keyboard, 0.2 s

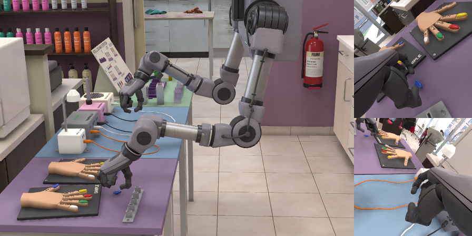R -195 619 2050, -1 99 -12, -78 -8 -62, 10, tips 16 29 109, 22 64 109, 5 43 74, -11 40 66, -27 38 59. L -214 720 1551, -1 100 0, 99 1 -12, 17, tips 16 -25 108, 23 -69 109, 5 -43 74, -11 -40 66, -27 -38 59. Base. Camera 739, -1 30 95, 100 2 0

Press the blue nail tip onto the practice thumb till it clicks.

R> x1 L> a1 r1 e12 x1
